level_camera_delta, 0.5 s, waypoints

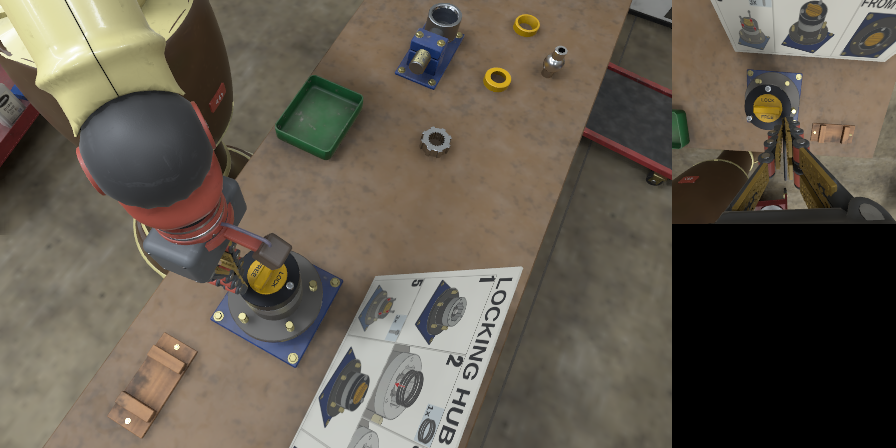R -125 534 167, -1 100 -1, -37 -1 -93, 4. Camera 726, 1 91 40, 100 -1 0

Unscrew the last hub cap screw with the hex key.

R500506501499526500496
